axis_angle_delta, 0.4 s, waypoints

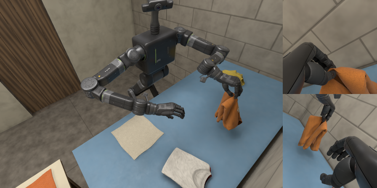R 446 -247 1022, 35 45 -82, 51 65 57, 47, tips 15 16 124, 21 78 126, 4 78 125, -13 78 122, -28 80 110. L 596 36 1087, 49 12 -87, -84 -21 -50, 0, tips 14 -38 125, 20 -52 126, 4 -51 126, -13 -47 122, -28 -49 109. Base. Camera 790 -679 1712, -61 39 -69, 61 79 -9

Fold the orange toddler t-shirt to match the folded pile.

right position: 0.0 0.0 0.0; gripper: 4.6; thumb: 0.0 0.0 0.0; middle: 0.0 0.0 0.0; ring: 0.0 -0.1 0.1; little: 0.0 0.0 0.0
left position: 1.7 -0.5 -1.9; rotation: 0.24 -0.75 -0.61 2.2; thumb: 0.3 -2.0 -0.7; index: -0.1 1.2 -0.5; middle: 0.0 0.5 -0.3; ring: 0.0 -0.1 0.0; little: 0.0 -0.1 0.0
